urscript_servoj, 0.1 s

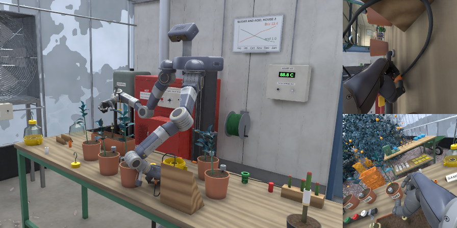R joints 42 35 14 73 60 -109 -11, 472 -363 282, 0 84 -54, 100 0 0, 22, tips 16 21 106, 16 73 108, 6 43 74, -10 40 66, -21 39 60. L joints 49 55 -111 38 99 -99 145, 327 312 6, -17 -60 -78, 96 -27 -1, 0, tips 18 -36 105, 19 -57 107, 6 -44 64, -10 -41 57, -22 -41 52. Torso joints 762. Base. Camera 766 1619 624, -36 -92 -18, -93 36 3
servoj([0.7289, 0.6107, 0.2465, 1.2752, 1.0490, -1.9108, -0.1886]) # right
rq_move(197) # right
set_thumb([0.016, 0.021, 0.106]) # right
set_index([0.016, 0.073, 0.108]) # right
set_middle([0.006, 0.043, 0.074]) # right
set_ring([-0.010, 0.040, 0.066]) # right
set_little([-0.021, 0.039, 0.060]) # right
servoj([0.8480, 0.9566, -1.9301, 0.6598, 1.7197, -1.7354, 2.5323]) # left
rq_move(255) # left
set_thumb([0.018, -0.036, 0.105]) # left
set_index([0.019, -0.057, 0.107]) # left
set_middle([0.006, -0.044, 0.064]) # left
set_ring([-0.010, -0.041, 0.057]) # left
set_little([-0.022, -0.041, 0.052]) # left
set_torso([0.762])
set_base([0.000, 0.000, 0.0000])

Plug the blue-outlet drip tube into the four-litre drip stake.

servoj([0.7295, 0.6094, 0.2469, 1.2759, 1.0493, -1.9111, -0.1901]) # right
set_thumb([0.016, 0.021, 0.107]) # right
set_little([-0.021, 0.039, 0.059]) # right
servoj([0.9197, 1.0215, -1.9626, 0.7499, 1.7427, -1.7663, 2.5493]) # left
set_thumb([0.020, -0.053, 0.095]) # left
set_index([0.022, -0.040, 0.096]) # left
set_middle([0.006, -0.044, 0.063]) # left
set_ring([-0.010, -0.042, 0.055]) # left
set_little([-0.021, -0.041, 0.051]) # left
set_base([0.000, 0.000, 0.0003])
